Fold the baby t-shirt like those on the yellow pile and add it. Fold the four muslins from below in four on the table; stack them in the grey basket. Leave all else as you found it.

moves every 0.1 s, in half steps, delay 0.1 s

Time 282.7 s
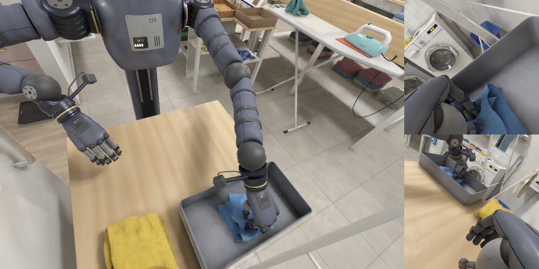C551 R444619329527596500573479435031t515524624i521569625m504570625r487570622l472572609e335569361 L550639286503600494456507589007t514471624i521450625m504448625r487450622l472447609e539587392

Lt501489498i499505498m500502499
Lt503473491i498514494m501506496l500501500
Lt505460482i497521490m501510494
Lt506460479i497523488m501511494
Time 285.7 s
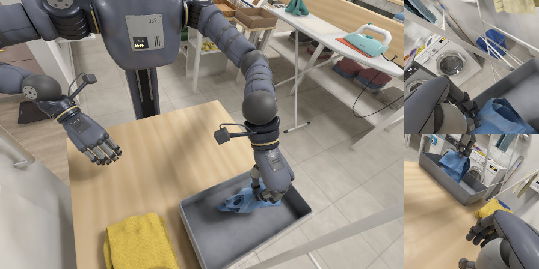C551 R444619328527596500573479435031t515524624i521569625m504570625r487570622l472572609e335569361 L546605295505599490456511589000t515464624i521450625m504451626r487453621l473451609e552578398

L481440537501510506500
L476442542500512508500
L473448548502514508500e530482525
L472452551502516510500e528488525
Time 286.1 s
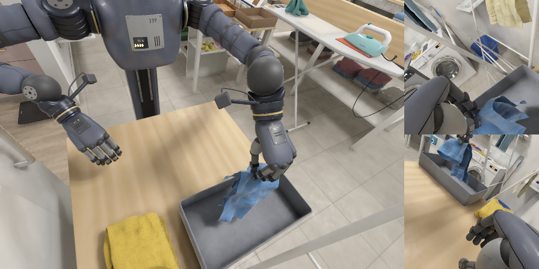C551 R444619328527596500573479435031t515524624i521569625m504570625r487570622l472572609e335569361 L541592303499600490462509592000t515464624i521450625m504451626r487453621l473451609e557575401

L468458554504520511500e523492522
L466464554505522513500
L466466554505524513500
L466472554507524513500
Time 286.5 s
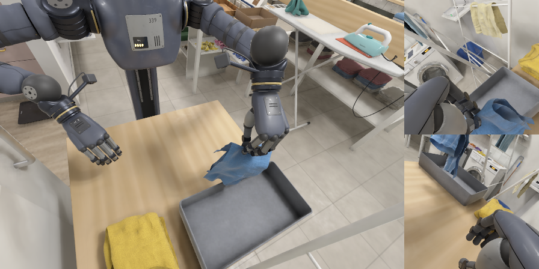C551 R444619328527596500573479435031t515524624i521569625m504570625r487570622l472572609e335569361 L533583315490599493476504597000t515464624i521450625m504451626r487453621l473451609e562573407

L470480543506520511500
L478490531504514507500
L489496515
L497498505500502502500
